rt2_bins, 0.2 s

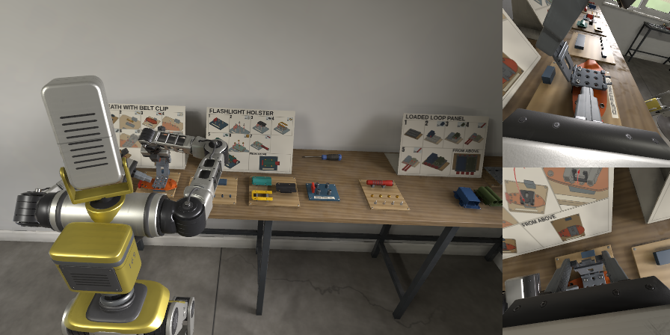R 542 7 99, 51 0 -86, 0 -100 0, 57. L 482 59 33, -3 -91 -41, -100 3 -1, 0. Base. Camera -571 -392 916, 80 0 -60, 3 -100 4

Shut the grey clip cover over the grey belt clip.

0 116 128 132 128 128 128 126 128 128 128 128 128 128 255 128 128 128
